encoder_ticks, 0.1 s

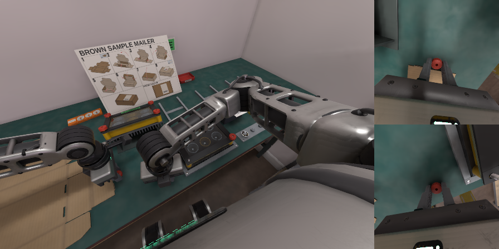R joints 70 19 -99 122 -114 87 -66, 259 -16 15, 0 0 -100, -15 -99 0, 25. L joints 83 42 -108 120 74 -73 -2, 343 139 15, 0 0 -100, -99 -11 0, 25. Torso joints 354. Base. Head -23 50. Camera 111 -30 462, 59 -25 -77, -39 -92 0
2847,2259,917,3436,750,3037,1301,25,2994,2524,816,3410,2886,1218,2021,25,354,0,0,2048,1790,2616

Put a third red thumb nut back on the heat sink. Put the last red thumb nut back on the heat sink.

2854,2259,923,3442,761,3042,1299,19,2999,2526,819,3414,2892,1213,2021,19,354,0,0,2048,1790,2616
